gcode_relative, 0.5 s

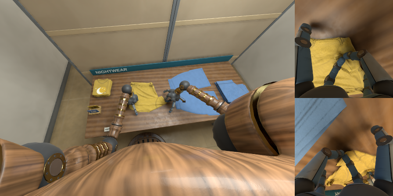R 491 -286 37, 0 34 -94, 0 94 34, 0, tips 0 -11 176, 115 0 177, -1 6 173, -116 0 177. L 532 71 21, 1 -4 -100, -20 98 -4, 0, tips 0 11 174, 128 0 171, 0 -6 170, -128 0 171. Base. Camera 97 -13 970, 44 -7 -89, -16 -99 0

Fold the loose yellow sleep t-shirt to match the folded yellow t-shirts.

T2 G91 G1 X-1.6 Y4.8 Z0.1 A-0.5 B0.1 C0.0 S0.0
T2 M100 (thumb) 0.0 -1.5 -0.2
T2 M100 (index) -7.7 0.0 3.3
T2 M100 (middle) 0.0 1.7 -1.0
T2 M100 (ring) 7.7 0.0 3.3
